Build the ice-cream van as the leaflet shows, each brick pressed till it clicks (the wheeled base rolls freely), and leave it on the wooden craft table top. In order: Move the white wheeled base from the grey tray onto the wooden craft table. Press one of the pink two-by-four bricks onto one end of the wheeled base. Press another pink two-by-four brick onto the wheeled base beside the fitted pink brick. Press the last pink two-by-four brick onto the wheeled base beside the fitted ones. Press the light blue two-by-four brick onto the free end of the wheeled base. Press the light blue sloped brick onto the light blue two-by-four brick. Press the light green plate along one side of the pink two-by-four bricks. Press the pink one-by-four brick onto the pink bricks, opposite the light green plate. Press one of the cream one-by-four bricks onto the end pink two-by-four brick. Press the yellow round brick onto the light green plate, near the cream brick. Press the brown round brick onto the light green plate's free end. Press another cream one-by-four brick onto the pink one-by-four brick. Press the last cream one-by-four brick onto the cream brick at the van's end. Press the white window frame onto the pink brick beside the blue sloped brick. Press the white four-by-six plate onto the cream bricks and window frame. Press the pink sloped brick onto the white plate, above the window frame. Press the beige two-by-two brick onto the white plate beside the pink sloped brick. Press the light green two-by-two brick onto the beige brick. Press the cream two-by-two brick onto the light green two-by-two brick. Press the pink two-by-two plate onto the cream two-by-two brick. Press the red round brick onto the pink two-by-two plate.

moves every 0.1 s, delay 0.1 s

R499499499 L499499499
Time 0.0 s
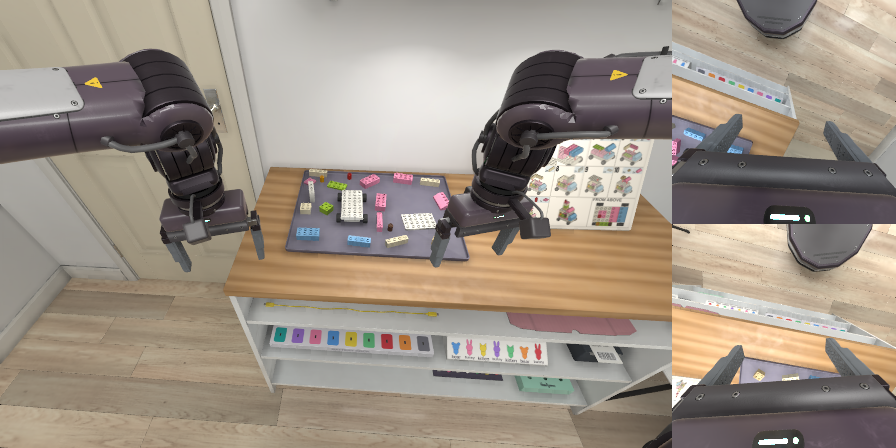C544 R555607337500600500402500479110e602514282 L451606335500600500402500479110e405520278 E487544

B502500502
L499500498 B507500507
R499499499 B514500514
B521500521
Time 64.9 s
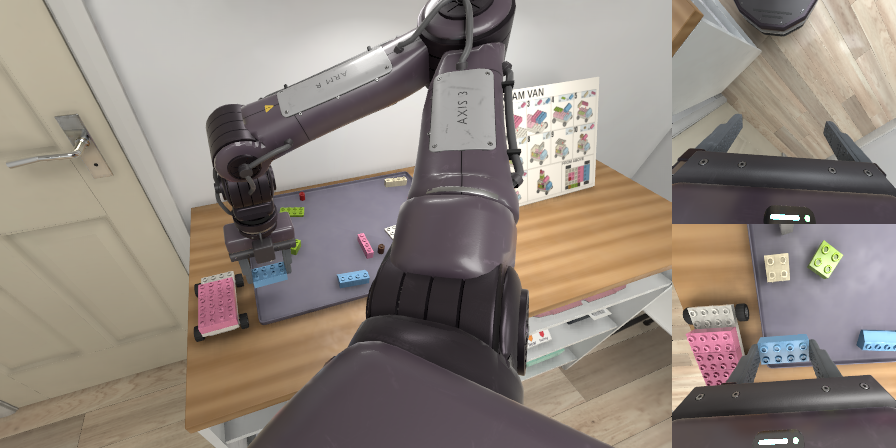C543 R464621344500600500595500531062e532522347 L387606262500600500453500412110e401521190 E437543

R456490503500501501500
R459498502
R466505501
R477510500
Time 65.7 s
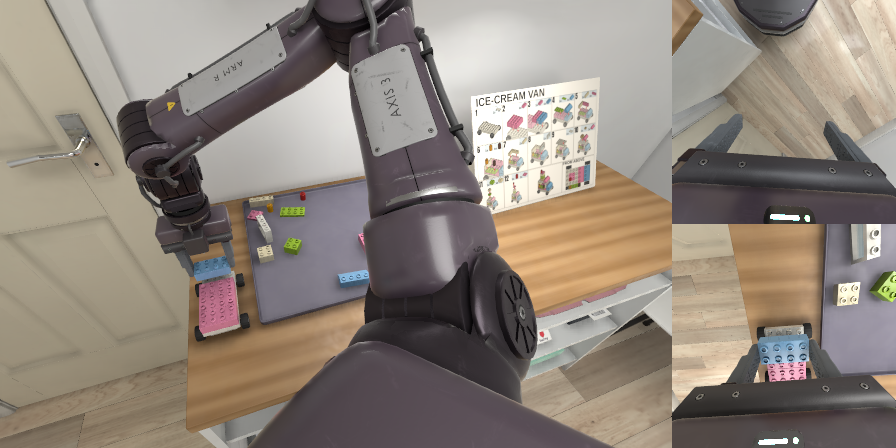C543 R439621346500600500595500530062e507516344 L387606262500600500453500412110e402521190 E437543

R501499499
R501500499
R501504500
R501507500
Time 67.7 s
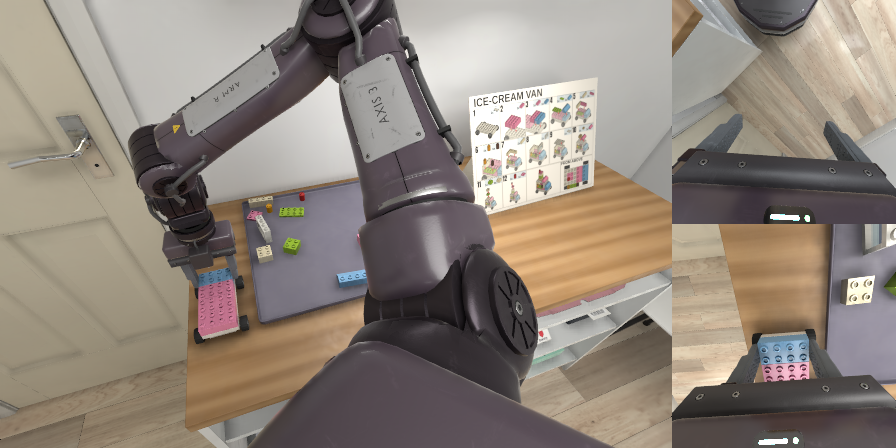C543 R438628346500600500596500530062e503519346 L387607263500600500453500412110e401521191 E437543

R501500500
hold
hold
hold
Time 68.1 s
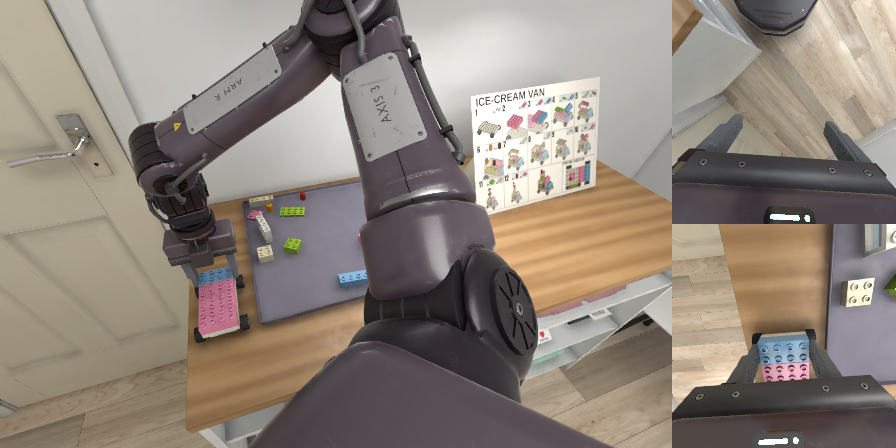C543 R439628345500600500596500530062e504519345 L387606262500600500453500412110e401521190 E437543

hold
hold
R501500499500500500511
hold
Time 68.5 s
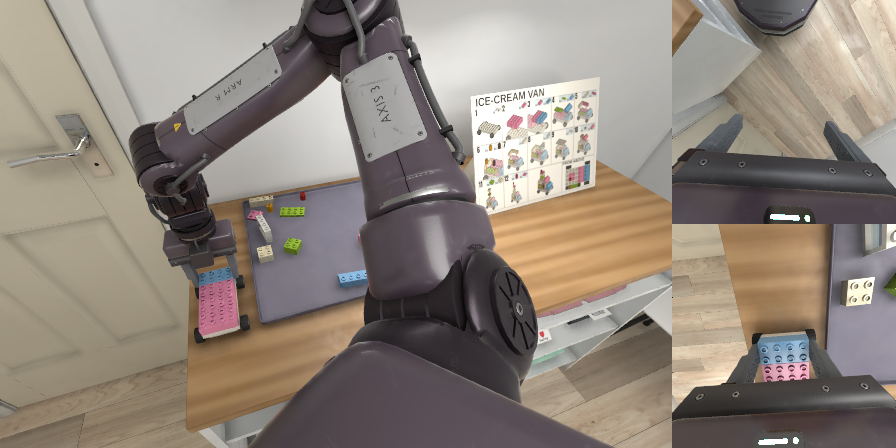C543 R439628345500600500596500530062e504519345 L387606262500600500453500412110e401521190 E437543

hold
hold
R500497499
R500489499
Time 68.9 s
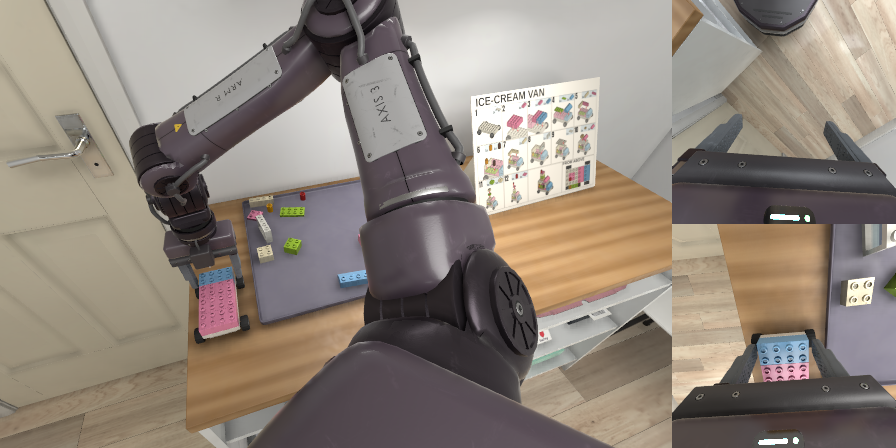C543 R439629345500600500596500530073e504519345 L387606262500600500453500412110e401521190 E437543

R503479499
R517474500500501500500
R533473502500502500503
R545480503e547503505
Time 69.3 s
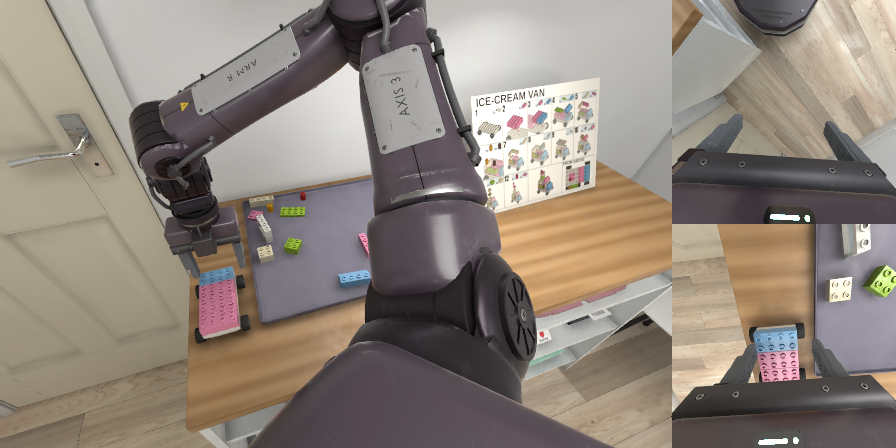C543 R444620346500600500596500529073e511516345 L387607262500600500453500412110e402521190 E437543

R552489503500502500500
R554495503
R552498503500502499500
R545501502
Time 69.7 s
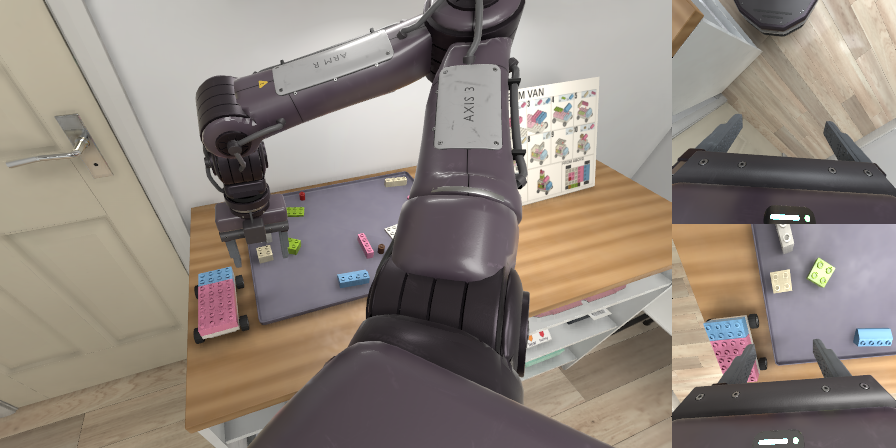C543 R466615347499600499597501526076e535521346 L387606262500600500453500412110e401521190 E437543

R538502501501501499500e534516494
R536502502501501499500e528494484
R540503502501502499500e528481476
R545505502500502499500e529478470
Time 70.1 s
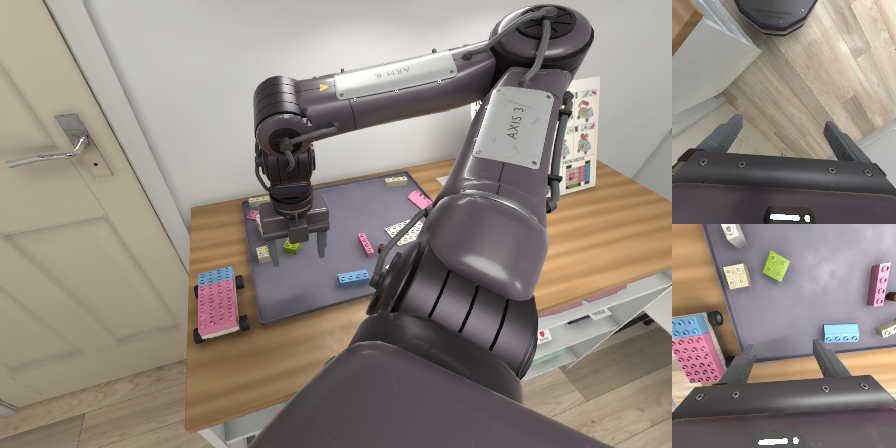C543 R483616348499600500597501524076e553528342 L387606262500600500453500412110e401521190 E437543

R547509502500502500500
R547514502500502500500
R540517501500502499500
R526518501500502499500
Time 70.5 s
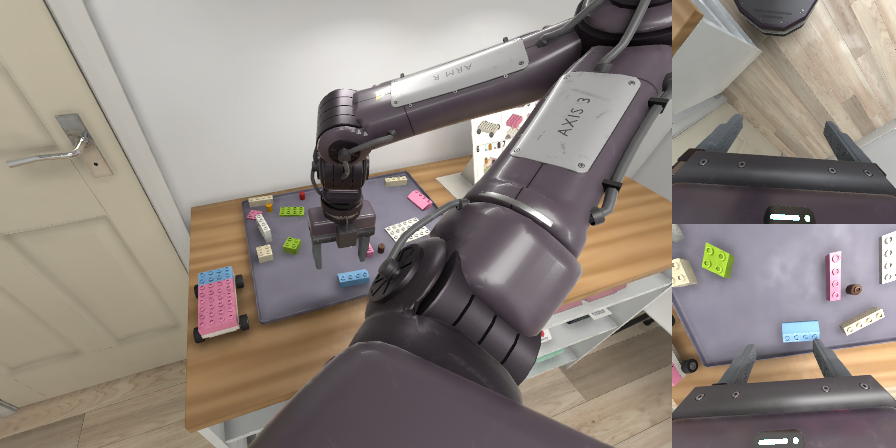C543 R503621349499600500598501521076e565518328 L387606262500600500453500412110e401521190 E437543

R513515500
hold
R502501498
hold
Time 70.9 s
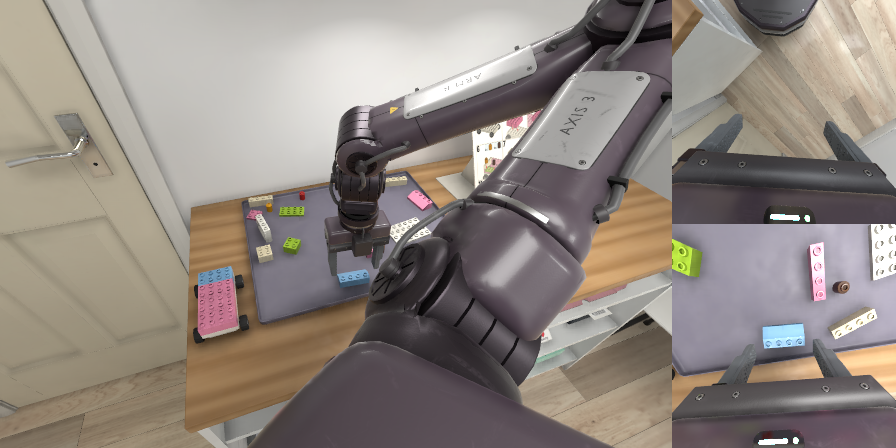C543 R508626350500600500598500520076e567517325 L387606262500600500453500412110e401521190 E437543

hold
R500503500
R500509501
R500516500
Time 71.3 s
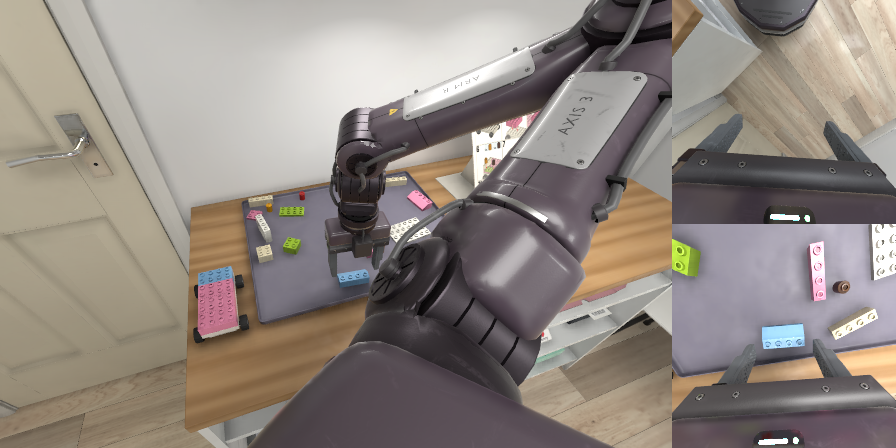C543 R508628350500600500598500520076e566517326 L387606262500600500453500412110e401521191 E437543

R500519499
R500514499
R501508499
R501504499
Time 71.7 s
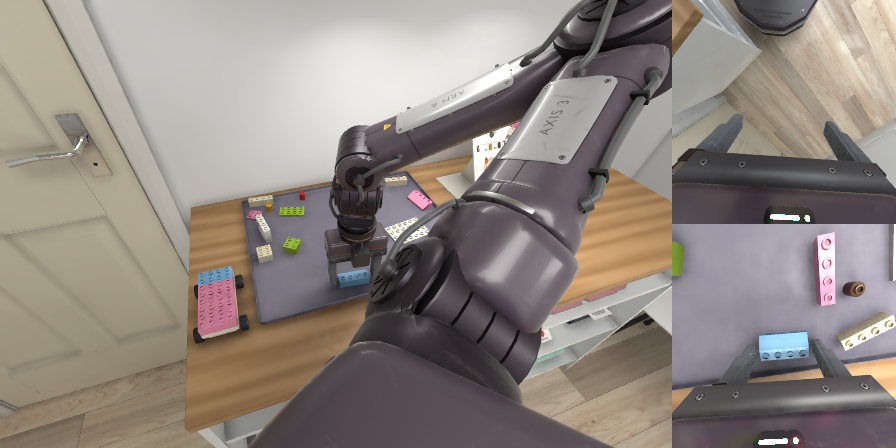C543 R508635350500600500598500520076e565520330 L387606262500600500453500412110e401521190 E437543

hold
R500500498
R500500498500500500460
R500499499500500500460
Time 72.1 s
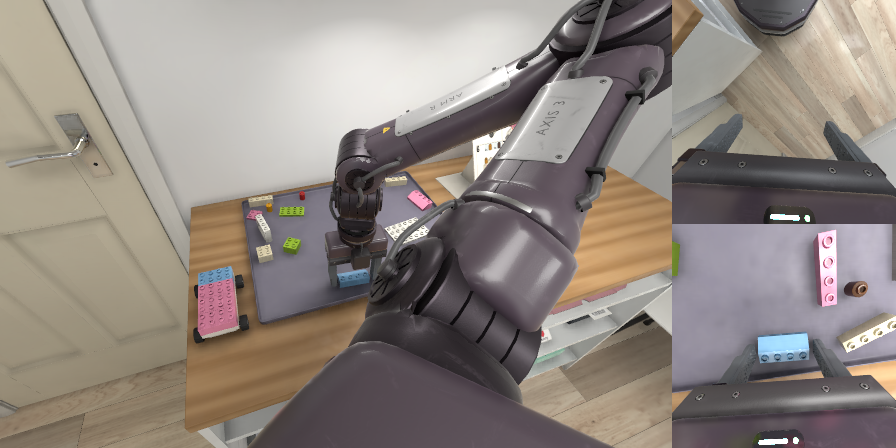C543 R508636350500600500598500520076e564521330 L387606262500600500453500412110e401521190 E437543

R501499499500500500460
R501499499500500500460
R501499499500500500490
R500499499500500500490
R500498499500500500490
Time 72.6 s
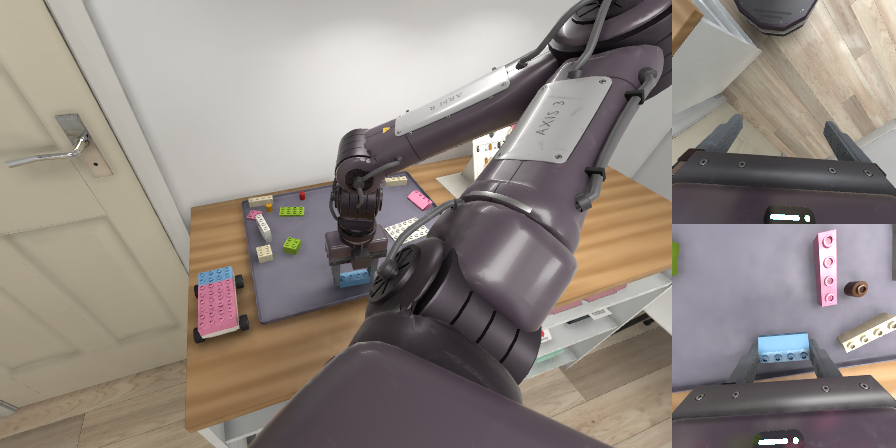C543 R508636350500600500598500520063e564521330 L387606262500600500453500412110e401521190 E437543

R498490498
R494481498
R481475497500499500500
R469473496500498500500
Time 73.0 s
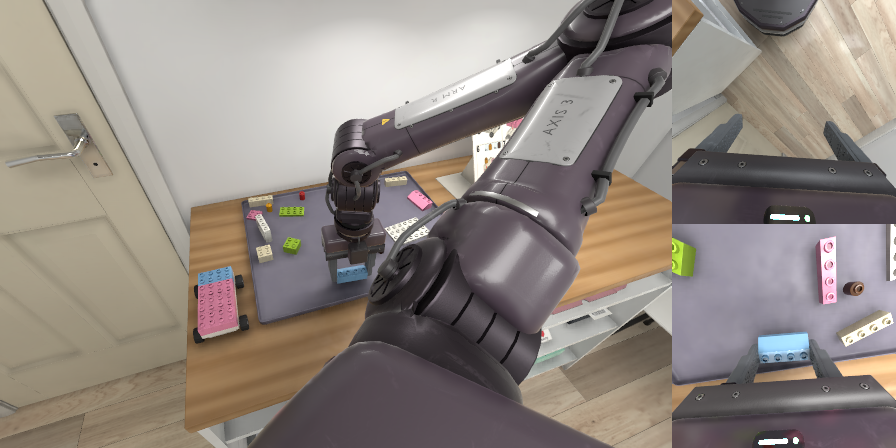C543 R505630350500600500598500520063e565520329 L387606262500600500453500412110e401521190 E437543

R460477495500498500500
R456483495500498500500e474518530
R460488495e471517528
R466492495500499501500e474519523
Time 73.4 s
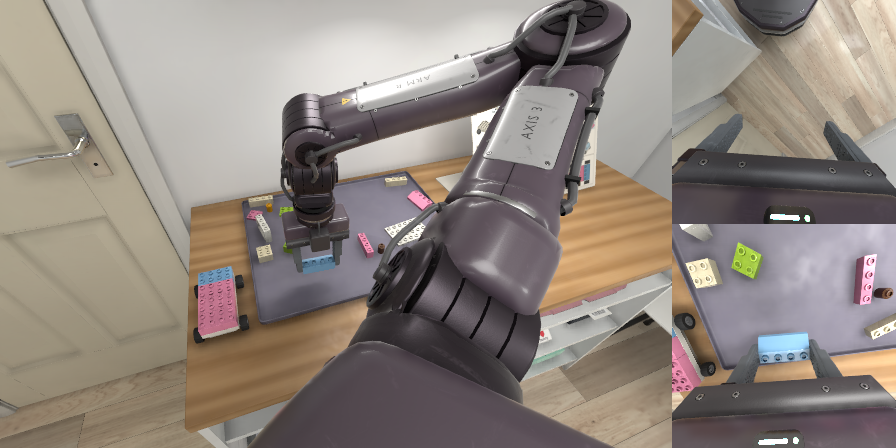C543 R488621348501600500597499523063e558526338 L387606262500600500453500412110e401521190 E437543

R470493496e474507516
R469493496501499500500e466486510
R464494495e457469503
R459495494500498501500e453469499
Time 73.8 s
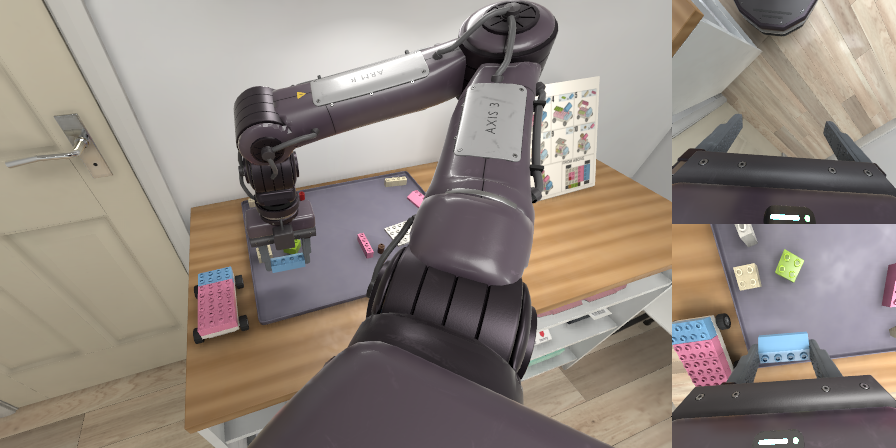C543 R471619347501600500597499524063e540523346 L387606262500600500453500412110e401521190 E437543

R454496494500497501500e451478499
R451498494e447487499
R452500494500498501500e448491497
R456502494500498501500e452494494
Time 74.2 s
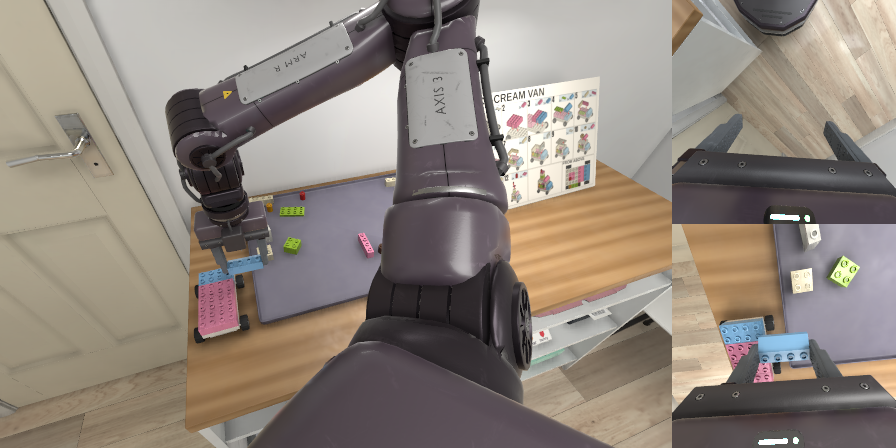C543 R453618345501600500596499527063e524517346 L387606262500600500453500412110e401521190 E437543

R467505495500498501500e463499495
R479506496
R491504498
R499501499
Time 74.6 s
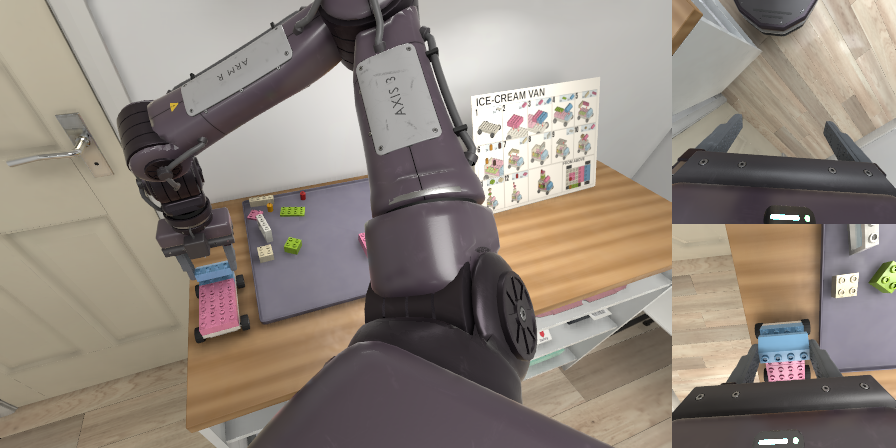C543 R440620344500600500596500529063e508516344 L387606262500600500453500412110e402521190 E437543

R501499499
hold
hold
R500501500
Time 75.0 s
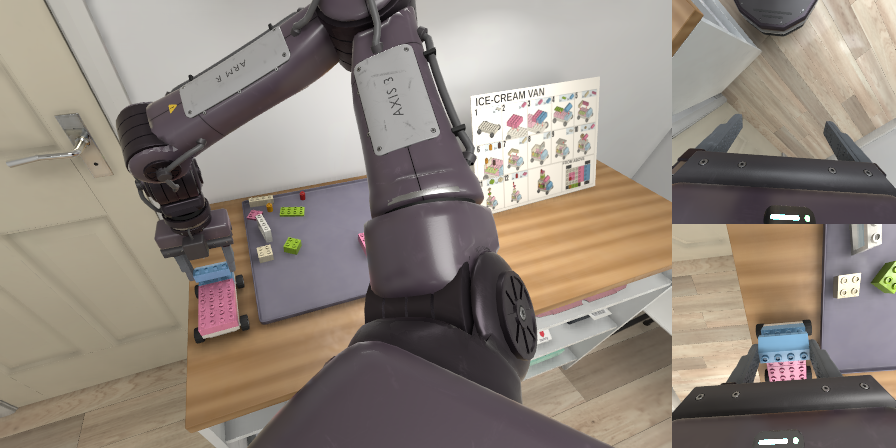C543 R439621344500600500596500529063e507516344 L387606262500600500453500412110e401521190 E437543

R501503501
R501503500
R501502499
R501501499
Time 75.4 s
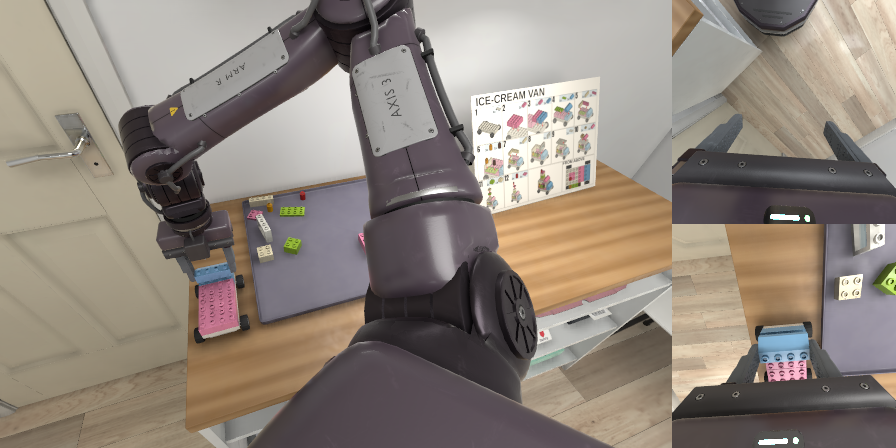C543 R439622344500600500596500529063e507516344 L387606262500600500453500412110e401521190 E437543

R501502499
R501502499
R500502499
R501504499
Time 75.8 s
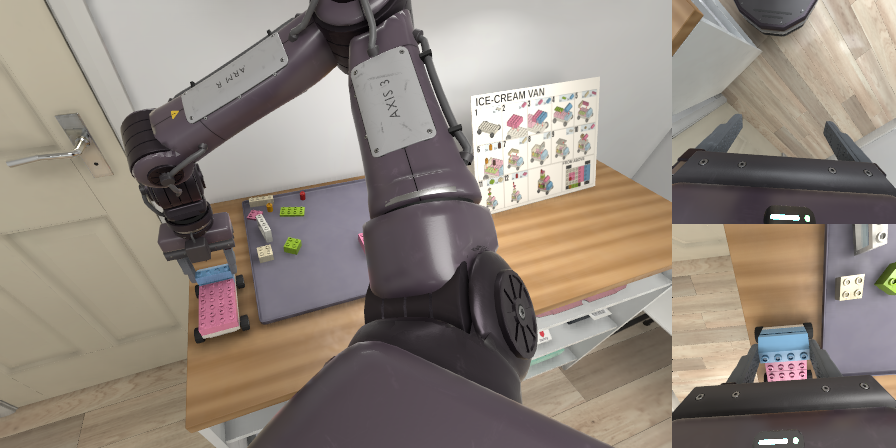C543 R440623344500600500596500529063e507517344 L387606262500600500453500412110e401521190 E437543

R502508498
R502511498
R502514498
R502514499
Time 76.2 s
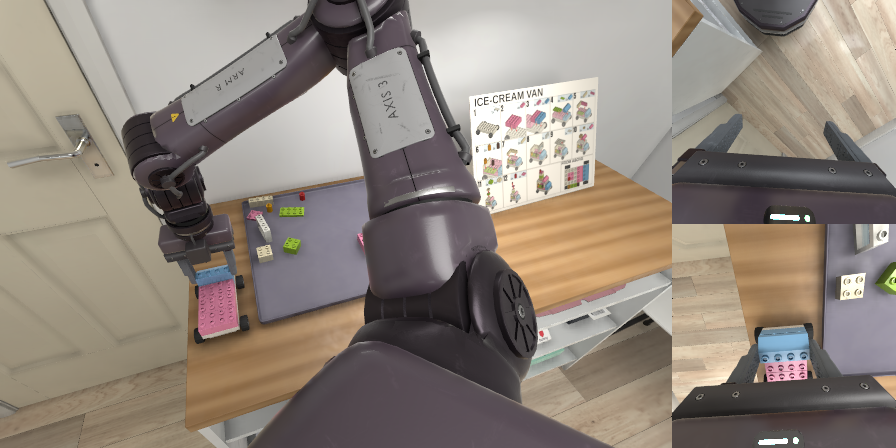C543 R439624345499600501596501529063e506517345 L387606262500600500453500412110e401521191 E437543

R502512499
R502507500
R501502500
R501501500
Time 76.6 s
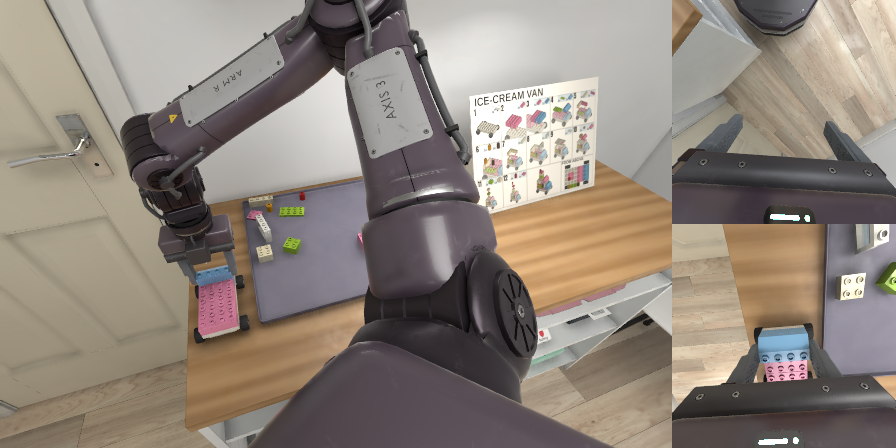C543 R439624345500600501596500529063e505517345 L387606262500600500453500412110e401521191 E437543

R501500499
hold
hold
hold
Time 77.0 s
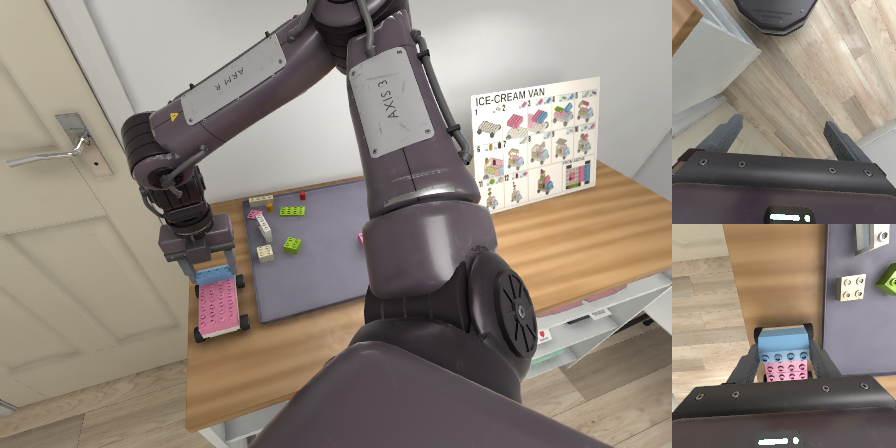C543 R440624344500600500596500529063e506517344 L387606262500600500453500412110e401521190 E437543

hold
R501500499499500500510
hold
hold
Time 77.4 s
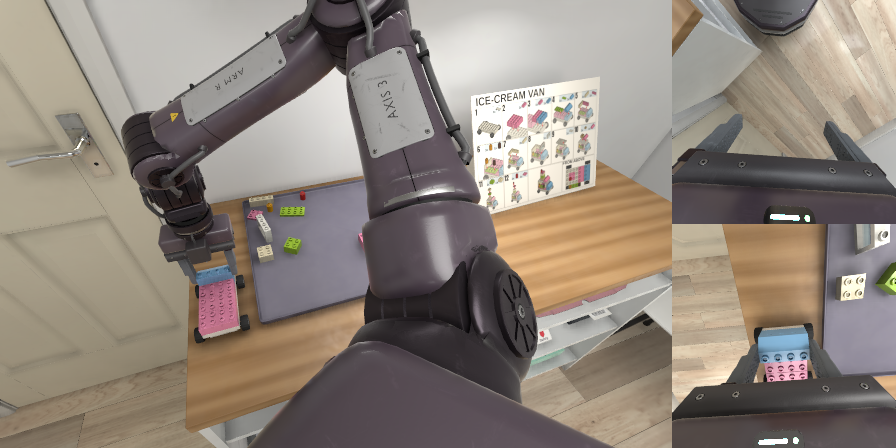C543 R440624344500600500596500529063e506517344 L387606262500600500453500412110e401521190 E437543

hold
R500498499
R500490499
R501480500501500500503e505497500
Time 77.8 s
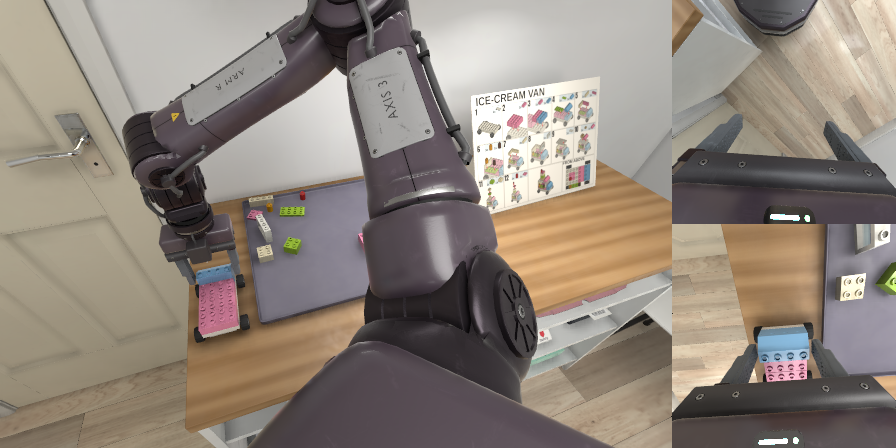C543 R440624344500600499596500529073e506517344 L387606262500600500453500412110e401521190 E437543

R506474508501501500500e512497501
R512473520500503500500
R518481533500504500500
R523492542500505500500
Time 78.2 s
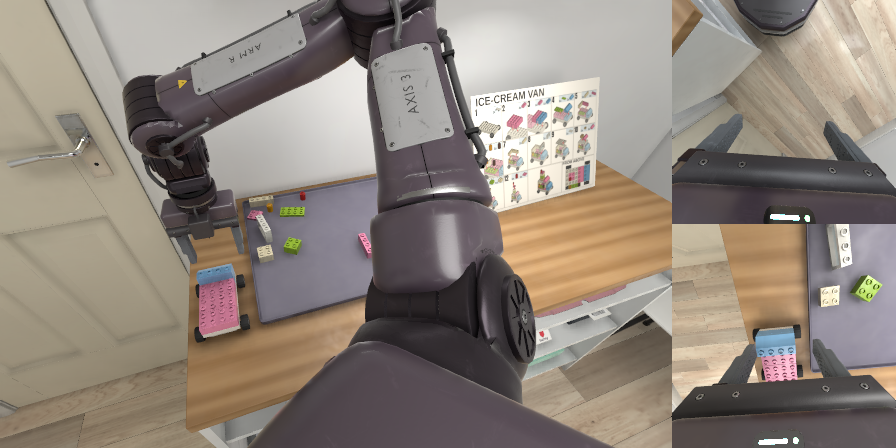C543 R444613353500600500597500526076e515515345 L387606262500600500453500412110e401521190 E437543

R525499547500506500500
R525501547500506500500
R525503546501506500500
R526506545501506499500
